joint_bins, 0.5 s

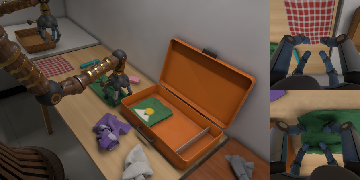R joints -6 19 -6 79 2 -97 -34, 673 -126 20, 0 0 -100, 68 73 0, 59, tips 0 -46 177, 44 0 176, 0 32 176, -41 0 175. L joints 92 47 -93 116 49 -106 -25, 506 464 190, 0 0 -100, -72 70 0, 50, tips 0 35 179, 35 0 179, 0 -34 179, -34 0 179. Torso joints 480. Base. Camera 101 -931 850, 52 59 -61, 79 -61 8

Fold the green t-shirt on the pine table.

128 128 128 135 128 121 128 19 128 136 127 121 128 128 128 122 128 136 128 127 128 128 128 128 128 128 128 65 128 128 128 128 128 128 128 128 128 128 128 128 128 128 128 128
